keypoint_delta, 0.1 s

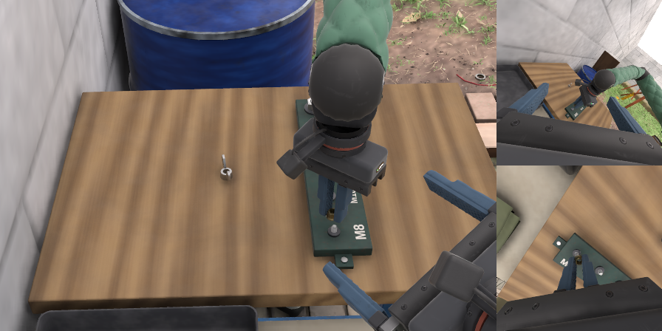R 106 665 639, 0 100 1, -81 0 59, 12. L 116 440 395, -47 23 85, 75 -40 53, 110. Camera 1575, -1 68 74, 100 1 0

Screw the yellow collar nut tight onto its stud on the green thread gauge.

R503502497491500506510500491 L500500500500500500500500500
